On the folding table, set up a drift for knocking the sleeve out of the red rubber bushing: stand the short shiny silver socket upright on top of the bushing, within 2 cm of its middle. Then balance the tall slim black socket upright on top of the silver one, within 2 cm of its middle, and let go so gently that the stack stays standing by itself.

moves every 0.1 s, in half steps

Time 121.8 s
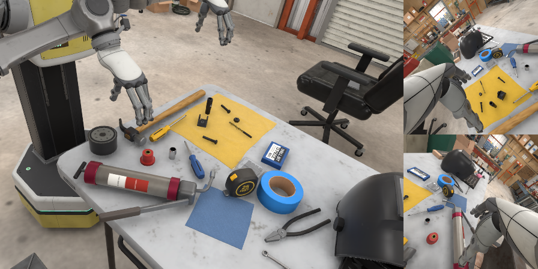C540 R471612399500600500578500437104t509490633i525612635m507613635r489613631e381589366 L520593492500600500422500563104t509510633i525388635m507387635r489387631e514577587

R497498501 L497498501
R504506505500498500500t501503501i500497501m500496500r500496500
R517516511500496500500t501507501i500493501m500493500r500493500
R530530520500494500500t502510500i500490500m500490500r500490500
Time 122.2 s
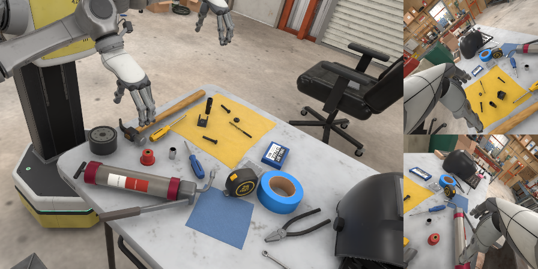C540 R474614400500600500579500439096t509495634i525606636m506607635r489608631e383590367 L520593492500600500422500563104t509510633i525388635m507387635r489387631e514577587

R540538528500492500500t502511500i500490499m500489500r500490500
R545546530501490498500t502509499i500491499m500489500r500489500
R549548532499490497500t501509500i500491500m500489500r500489500
R549550535499490497500t502509500i500490500m500489500r500489500
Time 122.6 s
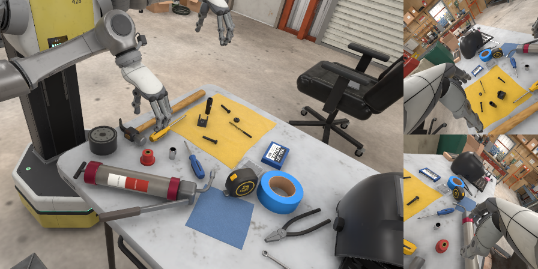C540 R484624407500600500583500445070t512507634i525594635m506593635r489594631e391596370 L520593493500600500422500563104t509510633i525388635m507387635r489387631e514577587

R551552536501490498500t502510500i500490500m500489500r500489500
R549554532501490498500t502510500i500495500m500495500r500495500
R545558530501488498500t501504500i500495500m500495500r500495500 L496498498
R540562528499488497500t500503500i500496500
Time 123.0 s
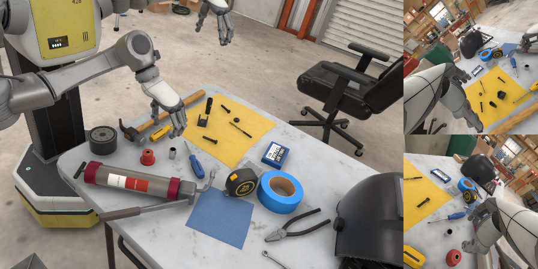C540 R495637414499600500588501452052t513517634i525586635m506585635r489585631e400604376 L520593492500600500422500563104t509510633i525388635m507387635r489387631e514577587

R533564524499490497500t500502500i500497500m500498500e521534520
R525560518501492498500t501512498i500493499m500496499
R515552510501492498500t500501500i500499500m500499500
R506542505t500505500i500496500m500498500
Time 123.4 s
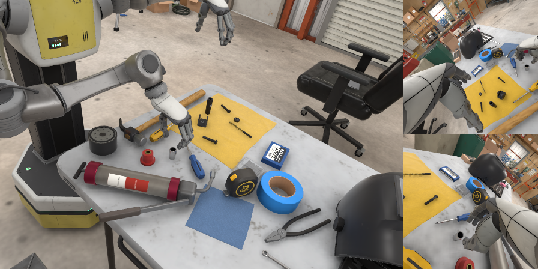C540 R500649417499600500590501457042t514523633i525581635m506582635r489584631e403610379 L520593492500600500422500563104t509510633i525388635m507387635r489387631e514576587

R502528501t499495501i500503500m500502500
R497516501i500502500m500501500
R497508501 L497498501
hold
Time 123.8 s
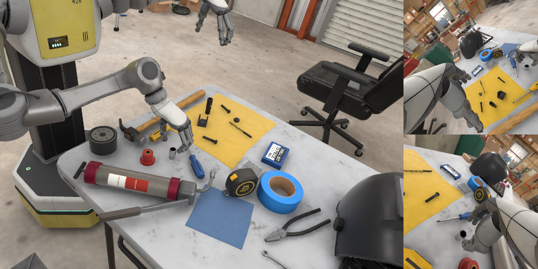C540 R501653418500600500590500457047t513519634i525583635m506583635r489584631e402613380 L520593492500600500422500563104t509510633i525388635m507387635r489387631e514576587

R498498499500498500500t500499500
hold
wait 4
R496496500
hold
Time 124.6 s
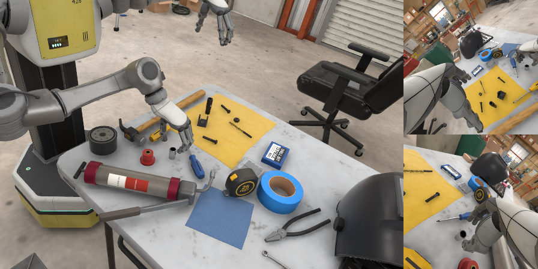C540 R501652417500600500591500458048t513519634i525583635m506583635r489584631e402613380 L520593492500600500422500563104t509510633i525388635m507387635r489387631e514577587

R496496500
hold
hold
R497506501t500502500i500499500m500498500r500498500
R497516501t501505500i500495500m500495500r500494500
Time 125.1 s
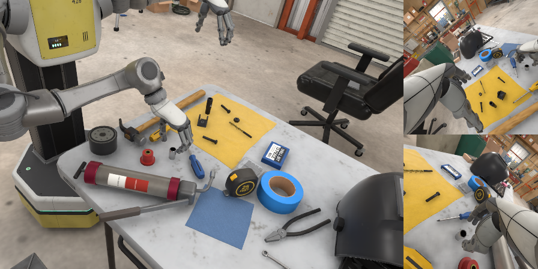C540 R500653418500600500591500458046t514520634i525582635m506582635r489583631e402614380 L520593492500600500422500563104t509510633i525388635m507387635r489387631e514576587

R497526501t501508500i500492500m500492500r500491500
R497532501t502510500i500490500m500490500r500490500
R497532501t502510500i500489500m500489500r500489500
R496526500t501509500i500490500m500490500r500495500
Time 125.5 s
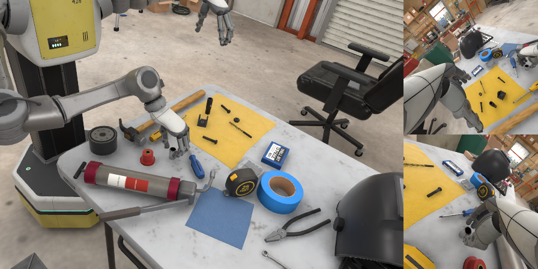C540 R500660418500600500591500458023t515531634i525570635m506570635r489570632e401618381 L520593492500600500422500563104t509510633i525388635m507387635r489387631e514577587

R496520498t501504500i500496500m500495500r500495500
R498514499t500502500i500496500m500497500r500496500
R498508499i500499500m500500499r500494500
Rt500505498i499497499m500499499r500495500
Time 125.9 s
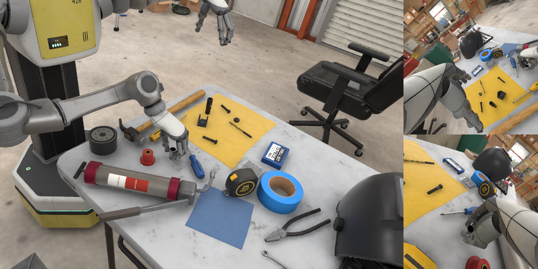C540 R500663418500600500591500458018t516533634i525567636m506566635r489564632e401620381 L520593492500600500422500563104t509510633i525388635m507387635r489387631e514576587

Rt501510497i499495498m500498499
Rt501510497
R497498501t500509497i499494498m500497499r500499500
Rt500509498r500499500e503494499
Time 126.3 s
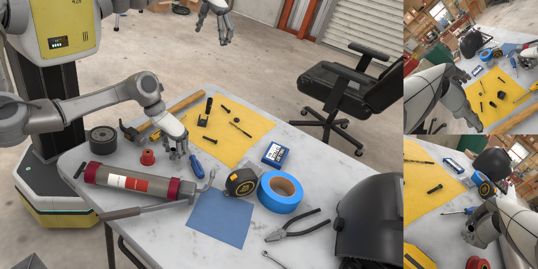C540 R500663418500600500591500458016t516534633i525567635m506566635r489562632e401620381 L520593492500600500422500563104t509510633i525388635m507387635r489387631e514577587

Rt500508498
Rt500508498
Rt500509498
Rt500509498
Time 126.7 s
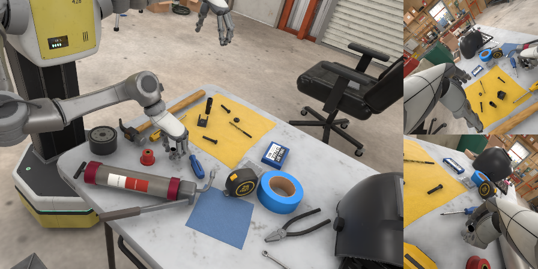C540 R500663418500600500591500458016t516534634i524567635m506566635r489561631e401619381 L520593492500600500422500563104t509510633i525388635m507387635r489387631e514577587

Rt500509498
R497490501t500509497
R496478500t500509497
R496464498t500509497
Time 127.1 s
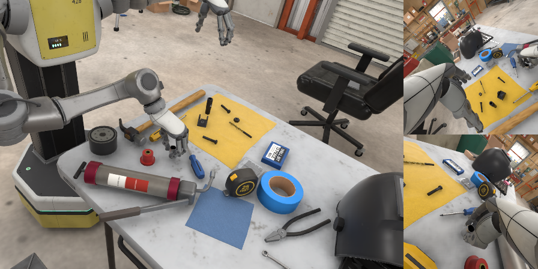C540 R500660418500600500591500458016t516534633i524567635m506566635r489561631e401618380 L520593492500600500422500563104t509510633i525388635m507387635r489387631e514577587

R495454497t500508498
R480444494500502500500t500508498
R465444489t500508498
R448458479500502500500t500509498
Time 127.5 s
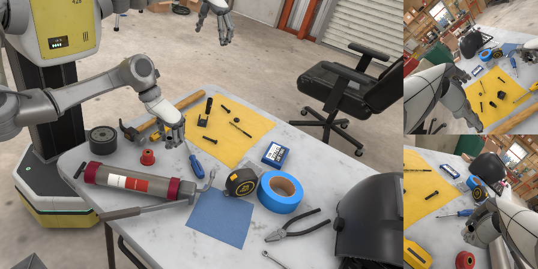C540 R495649416500600500590500457016t516534634i524567635m506566635r489561631e399613378 L520593493500600500422500563104t509510633i525388635m507387635r489387631e514577587

R438476476t500509498m500497500e451484469
R440488477t500509498
R448492482500502500500t500509497i500493498
R462494487t499509497
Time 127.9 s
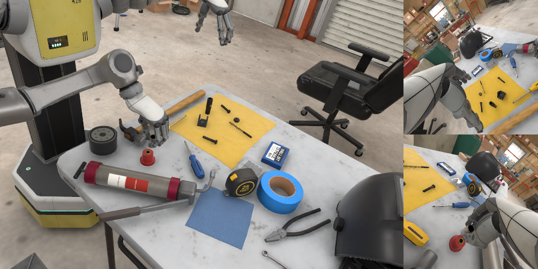C540 R484647412501600500590499456016t516534634i525566635m506566636r489561631e389611372 L520593492500600500422500563104t509510633i525388635m507387635r489387631e514576587

R475496491t499509497
R485498494t499509498
Rt499509498i499494499
R496498500t499509498
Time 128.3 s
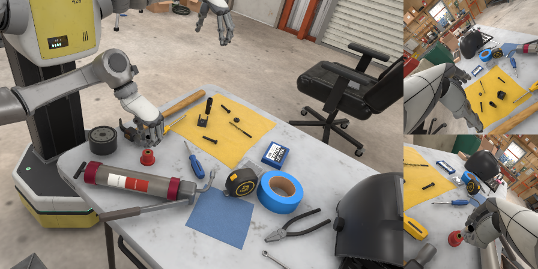C540 R482647411501600500590499456016t516534634i525566635m506565636r489561631e385611371 L520593492500600500422500563104t509510633i525388635m507387635r489387631e514576587

Rt500510497i499493498m500496498r500498500
Rt500511497m500495498
Rt500511497
Rt500511497
R497506501498500499500t500511497m500496499
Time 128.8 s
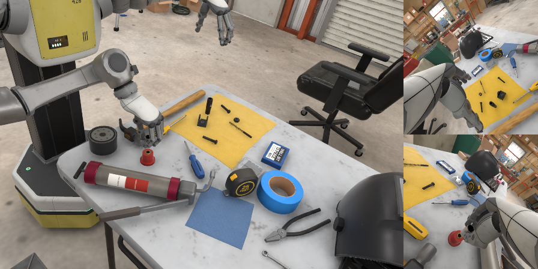C540 R481647411500600500590500456015t516534634i526566635m507565635r489560631e385611371 L520593492500600500422500563104t509510633i525388635m507387635r489387631e514576587

R497512501494500499500t500511497
R496518503494500499500t500511497
R496520503494500499500t500511497
R497520501495500497500t500511497i498493498
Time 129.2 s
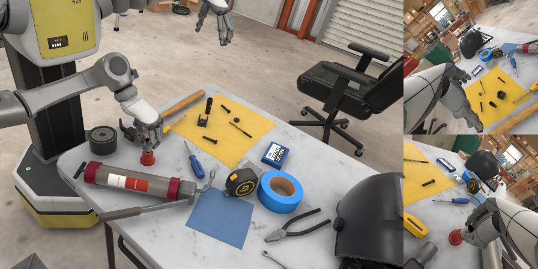C540 R481651411501600496590497456015t516534634i526566635m507565636r489559631e386613371 L520593492500600500422500563104t509510633i525388635m507387635r489387631e514576587

R497518501496500498500t500511497
R497512501t500511497
R498504499t500511497
R498502499t500511497
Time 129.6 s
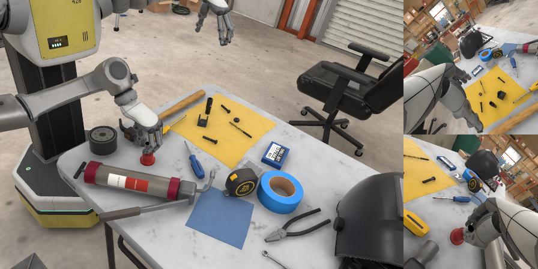C540 R481654411502600494590496456015t516534634i525566636m507565636r489559631e386615372 L520593492500600500422500563104t509510633i525388635m507387635r489387631e514576587

Rt500511497
Rt500511497
Rt500511497
Rt500511497
Rt500511497
Rt500508498i499494499m500497499 L498500499t500498500i500502500m500502500r500502500
Rt500503500i500498500m500499500 L501514498t501495501i500505501m500505500r500505500
Rt500499500i500501500m500501500 L505532496500498500500t501492500i500508500m500508500r500508500
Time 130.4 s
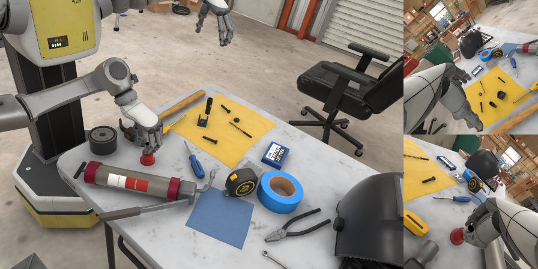C540 R481654411502600494590496456016t516534634i525566636m507565636r489559631e386615372 L520594492500600500422500563102t509508634i525390635m506390635r489389631e514577587

R498500499500502500500r500501500 L507550495t501491500i500509500m500510500r500510500
Rt500499500m500501500r500502500 L511560492500498500500t502490500i500510500m500511500r500511500
R497500501500502500500i500501500m500501500 L514568491500496500500t502490500i500510500m500511500r500511500
R497498501t500497500i500503500m500503500r500504500 L514574491t502489500i500511500m500511500r500511500
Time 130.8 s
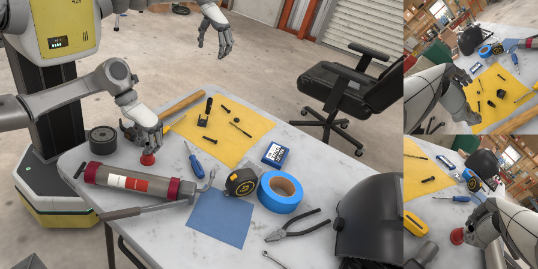C540 R481654411501600494589496455019t515532634i525568636m507567636r489561631e386616372 L523607491499600500421499561077t511495634i525403636m506403635r489402631e514582588

R497488501t499494500i500508500m500508500r500508500 L514576491499496497500t502489500i500511500m500511500r500511500
R497476501t499491500i500510500m500511500r500513500 L513574493499496497500t500495500i500502500m500501500r500505500
R498460499t498489500i500511500m500512500r500517500e505472494 L513574493t501483498i500508499m500505499r500504500
R495446497t498489500i500510500m500511500r500512500 L514572491500496500500t500499500i500502500m500502500
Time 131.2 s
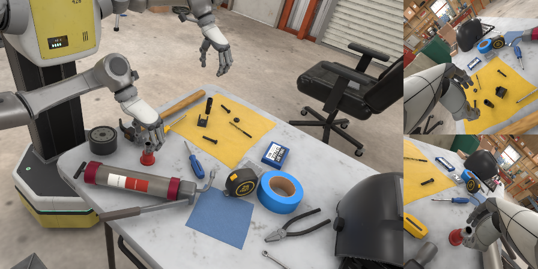C540 R481650411502600494589496455038t514523634i525578636m507578636r489574632e387613372 L526624489500600500419500559057t513484634i525412635m506410635r489412631e514590589

R484434487t498489500i500510500m500511500r500513500 L513572493t500497500i500503500
R471428473t498489499i500511499m500511499r500513500 L511568492498496499500t499505501m500501500
R454436458t499491499i500509499m500509499r500513500 L507560495m500501500
R443450445t499495500i500506500 L505546496
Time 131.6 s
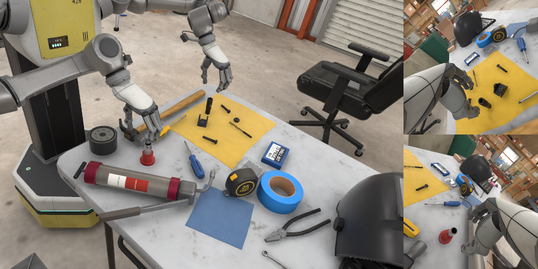C540 R476636405502600494589496455065t512510634i525591635m507591635r489591632e381604368 L529639488500600500418500557053t513483634i525415635m506414635r489413631e514597589

R435458439 L501534498501498498500t500501500
R435458439e415458478 L500522500
R436458437 L498510499
R435458439 L498502499
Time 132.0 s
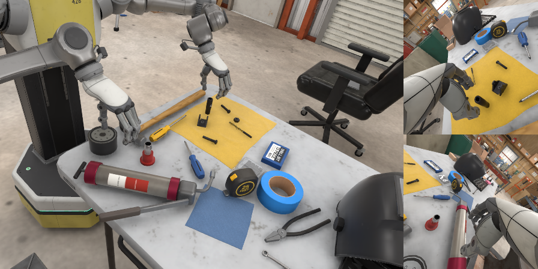C540 R463627392502600494589496455070t512508634i525594636m507594635r489595632e362595363 L530645487500600500417500556054t513484634i525415635m506414635r489413631e514600589

R435458439
R435458439 L497498501
R438458438
R437460440
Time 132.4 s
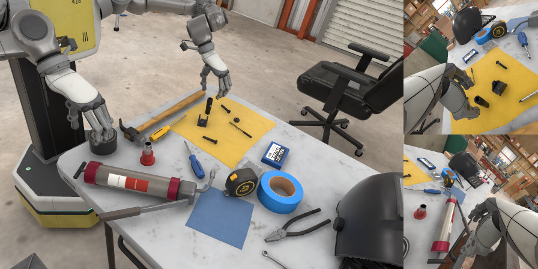C540 R449619379502600494589496455070t512508634i525594636m507594635r489595632e343587363 L530645487500600500417500556054t513484634i525415635m506414635r489413631e514600589

R441462444
R448466452
R461472462
R472480472
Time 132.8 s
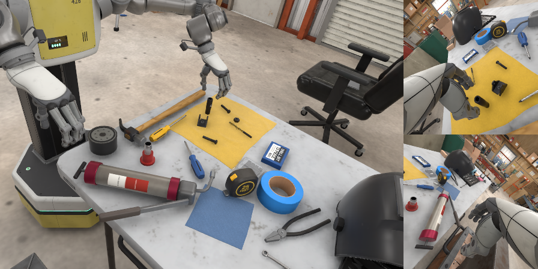C540 R438612369502600494589496455070t512508634i525594636m507594635r489595632e328579366 L530645487500600500417500556054t513484634i525415635m506414635r489413631e514600589

R483490484
R493496496
hold
hold
hold
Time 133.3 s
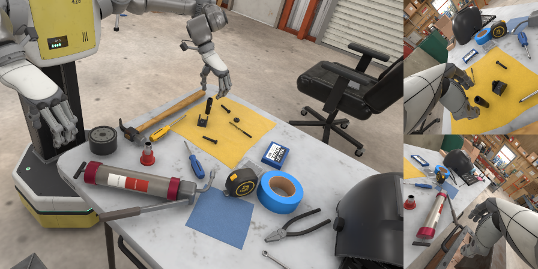C540 R436610367501600494589496455070t512508634i525594636m507594635r489595632e326578367 L530645487500600500417500556054t513484634i525415635m506414635r489413631e514600589

hold
L496496503
hold
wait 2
L499508502t501497500i500503500m500503500r500504500
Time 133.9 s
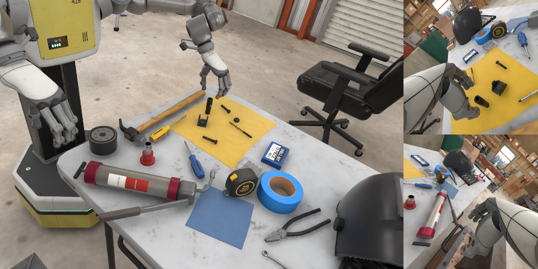C540 R436610367501600494589496455070t512508634i525594636m507594635r489595632e326578367 L530644487500600500417500556054t513484634i525415635m506414635r489413631e514600589

L501518503t501493500i500507500m500507500r500507500
L501528503t502490500i500510500m500510500r500510500
R498498504 L499534502t502489500i500511500m500511500r500510500
L499534502t502490500i500511500m500511500r500511500
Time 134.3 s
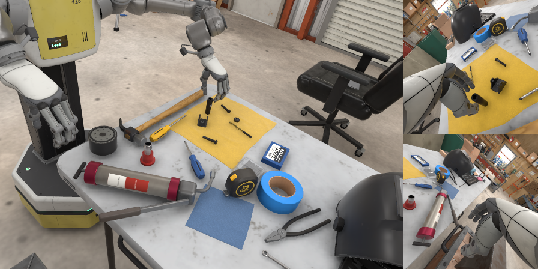C540 R436610367501600494589496455070t512508634i525594636m507594635r489595632e326578367 L530650487500600501417500556034t514475634i525425635m506424635r489423631e513602589

L499528502t501491500i500511500m500511500r500511500
L499520502t501492500i500505500m500505500r500505500
L497516501t500498500i500504500m500504500r500504500
Lt500501500m500501500r500503500
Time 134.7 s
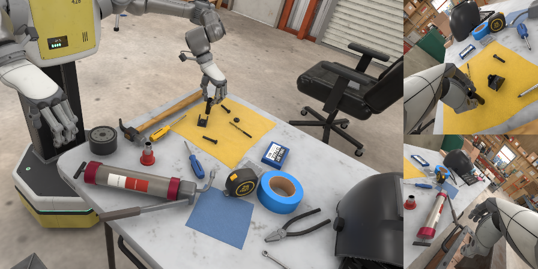C540 R436610367502600494589496455070t512508634i525594636m507594635r489595632e326578367 L530655487500600500417500556017t516466634i525433636m506433635r489433631e513605589

L499504502t500497499i499504499m500502499r500507500
Lt501491497i499505498m500502499r500505500
Lt501489497i499505498m500502499
Lt500492498
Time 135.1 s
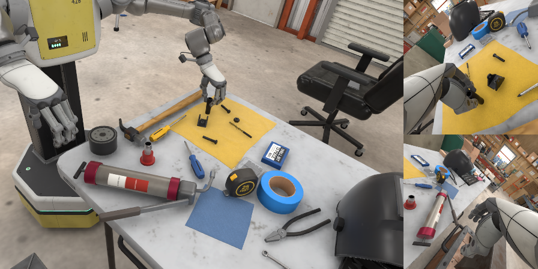C540 R436610367501600494589496455070t512508634i525594636m507594635r489595632e326578367 L530656487500600500417500556015t516466634i525435635m506434635r489439631e513605590

Lt500494499r500501500
Lt500494499m500503500
Lt500494499i500505499
Lt500494498
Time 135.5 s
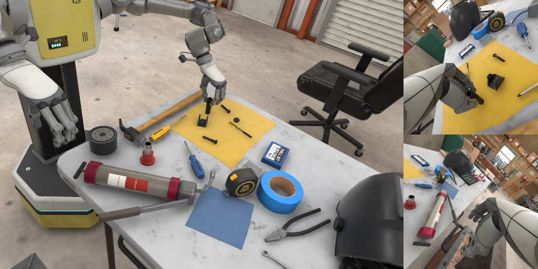C540 R436610367501600494589496455070t512508634i525594636m507594635r489595632e326578367 L530656488500600500417500556015t516466634i525435635m506435636r489440631e513605590

Lt500493498m500502499
hold
hold
L497488501t500493498m500503499
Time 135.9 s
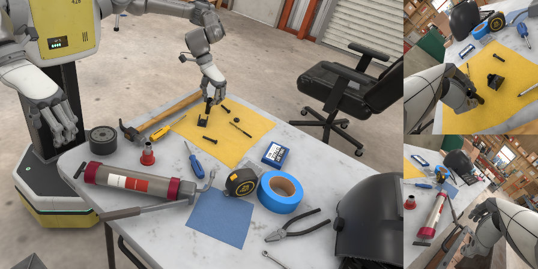C540 R436610367501600494589496455070t512508634i525594636m507594635r489595632e326578367 L530656487500600500417500556015t516466634i525435635m506434635r489440631e513605590

L497474501t500491498i499506499m500504499r500501500
L499456502t500491498
L498444499t500491498i499506498
L490430485500502500500t500492498i499505498r500501500e511486479
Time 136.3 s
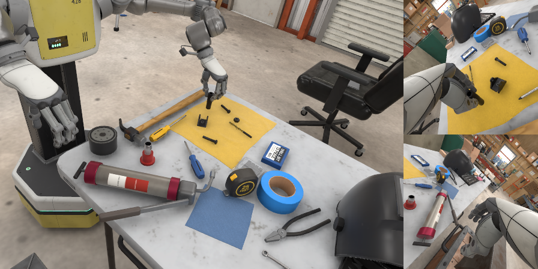C540 R436610367501600494589496455070t512508634i525594636m507594635r489595632e326578367 L530648487501600500417500556015t516466634i525436636m506435636r489441631e513601589

L479428471t500493498e518490457
L464446445500504500500t500494499i499504499m500503499
L451468422500504500500t500494499
L445480412500504500500t500495499i499503499m500502499
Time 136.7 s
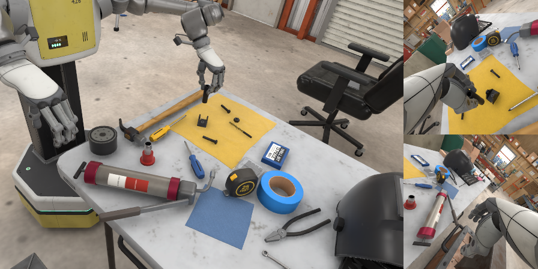C540 R436610367501600494589496455070t512508634i525594636m507594635r489595632e326578367 L523637476500600500419500558015t516467634i525436636m506435636r489441631e518601576

L442484413500504500500t500495499
L442484413500504500500t500496499i500502499
L442484413500504500500t500497499
R499498502 L442486413498504499500t500497499e500510385
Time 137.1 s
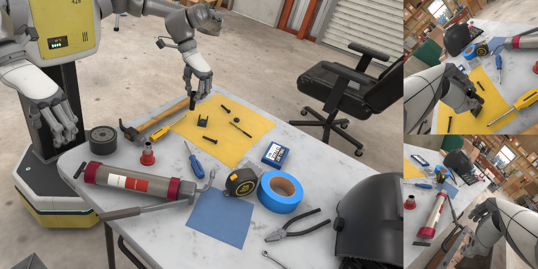C540 R436610367501600494589496455070t512508634i525594636m507594635r489595632e326578367 L511634457500600501420500560016t516467635i525435636m506435636r489441631e522602552

L442486413498504499500t500497499
L444486414500506500500t500494498
L444484414t500493498i499503499
L442484413497504501500t500492498i499504499m500503499
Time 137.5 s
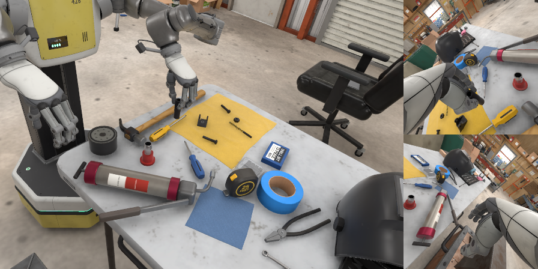C540 R437610367501600494589496455070t512508634i525594636m507594635r489595632e326578367 L499632438500600501422499563015t516466634i525435636m506435636r489441631e519601529

L443484416497504501500t500490498i499506499e478474409
L446486422498504499500t501489497i499506498m500504498e473470414
L452486427498504499500t500490497
L458490437497504501500t500493498i499505498
